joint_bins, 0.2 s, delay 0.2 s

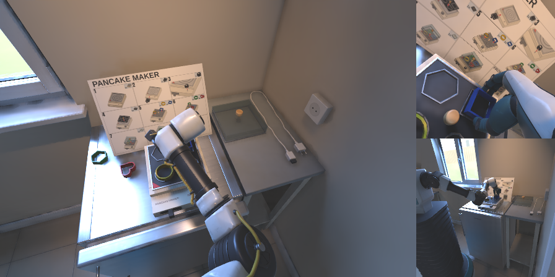R joints 13 55 90 41 -67 21, 482 -571 950, -1 -3 -100, 94 -35 0, 48, tips 15 15 124, 24 78 125, 6 78 125, -10 42 56, -22 42 51. Torso joints 376. Base. Camera 76 -374 1503, 51 -39 -77, -60 -80 0

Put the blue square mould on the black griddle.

128 126 127 127 129 127 89 128 128 128 128 128 128 128 128 128 128 128 128 128 128 128 128 128 128 128
